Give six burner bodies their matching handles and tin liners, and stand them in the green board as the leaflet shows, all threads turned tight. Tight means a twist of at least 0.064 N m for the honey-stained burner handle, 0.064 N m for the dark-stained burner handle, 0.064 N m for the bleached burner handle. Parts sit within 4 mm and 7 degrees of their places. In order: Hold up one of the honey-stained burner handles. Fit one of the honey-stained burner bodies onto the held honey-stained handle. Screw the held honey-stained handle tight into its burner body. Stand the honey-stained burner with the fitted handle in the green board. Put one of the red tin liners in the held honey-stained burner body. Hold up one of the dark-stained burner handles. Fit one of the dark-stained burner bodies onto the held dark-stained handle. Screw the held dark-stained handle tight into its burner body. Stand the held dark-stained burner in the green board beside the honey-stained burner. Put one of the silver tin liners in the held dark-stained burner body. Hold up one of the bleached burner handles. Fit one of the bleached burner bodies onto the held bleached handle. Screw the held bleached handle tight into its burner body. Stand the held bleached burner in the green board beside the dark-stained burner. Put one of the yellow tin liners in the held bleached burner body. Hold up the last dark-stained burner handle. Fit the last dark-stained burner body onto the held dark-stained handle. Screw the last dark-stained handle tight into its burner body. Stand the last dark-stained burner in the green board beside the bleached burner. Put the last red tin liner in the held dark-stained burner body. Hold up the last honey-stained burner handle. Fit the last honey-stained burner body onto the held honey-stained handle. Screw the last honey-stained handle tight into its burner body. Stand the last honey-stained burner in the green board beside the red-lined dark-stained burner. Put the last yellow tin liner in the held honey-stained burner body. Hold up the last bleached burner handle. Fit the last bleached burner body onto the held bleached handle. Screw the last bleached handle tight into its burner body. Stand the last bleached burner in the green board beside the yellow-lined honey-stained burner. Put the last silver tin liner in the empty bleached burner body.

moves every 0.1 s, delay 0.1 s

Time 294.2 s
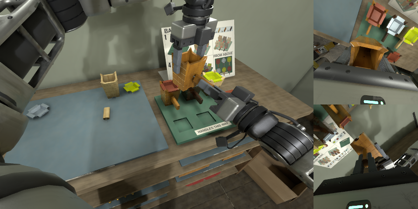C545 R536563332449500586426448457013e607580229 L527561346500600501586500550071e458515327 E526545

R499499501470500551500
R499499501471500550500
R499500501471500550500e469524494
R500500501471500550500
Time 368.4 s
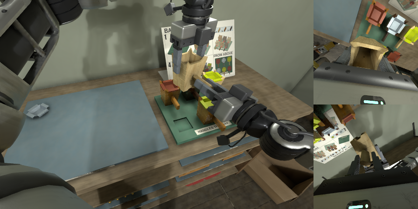C545 R535562332450501587414484451034e618548240 L527561346500600500587500550071e458511326 E526545

R499500500530499448500
R500500500524499460466
R500500500511499480500
R501500500502500495500
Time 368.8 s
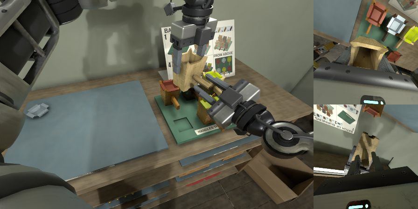C545 R535562332450501587432561460026e618536245 L527561346500600500587500550071e458511326 E526545

hold
R500500500493501512500e500505499
R500500501481501532500
R500500500473501547500
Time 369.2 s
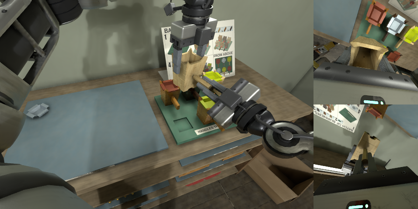C545 R535562332450502587431560459013e618536245 L527561346500600500587500550071e458511326 E526545

R500501500470501552500
R499500500469501553500
R499500500469501553500
R499500500470501552500
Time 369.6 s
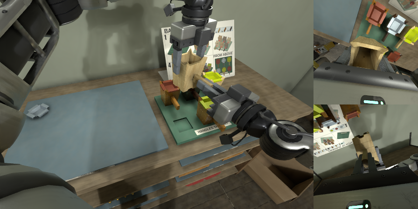C545 R535563332450502587415479452013e618550240 L527561346500600500587500550071e458511326 E526545

R499500499470501552500e495525492
R499500499470501552500
R498500500470500552500
R498499500471500552500
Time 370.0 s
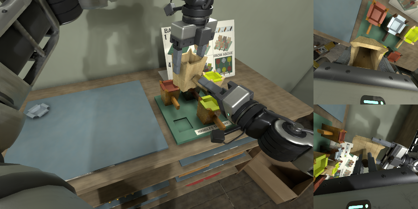C545 R535562332451502587460410480013e616561236 L527561346500600500587500550071e458511326 E526545

R498499499471500552500
R498499499470500552500
R498499500470500553500
R498499500471501553500
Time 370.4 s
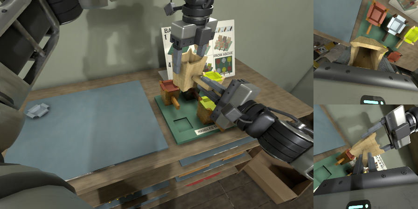C545 R535563332451503587544415528013e611574232 L527561346500600500587500550071e458511326 E526545

R498499500471501552500
R499498500471501552500
R499498500471501553500
R499498500471501553500e479523494
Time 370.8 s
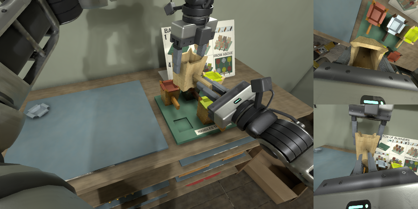C545 R535563332451503587584476549013e605581230 L527561346500600500587500550071e458511326 E526545

R499498500471501553500
R499498500472501552500
R499499500472502552500 L500501500
R499499501471502553500
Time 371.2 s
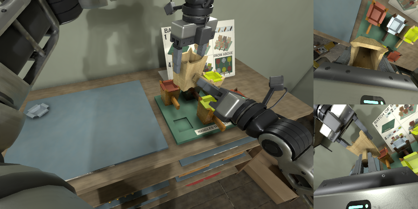C545 R535562332450503587563570534013e591594227 L527560346500600500587500550071e458511326 E526545

R500499501471502553500
R500499501471502552500
R500499501471502552500e456514499
R500500501471502552500
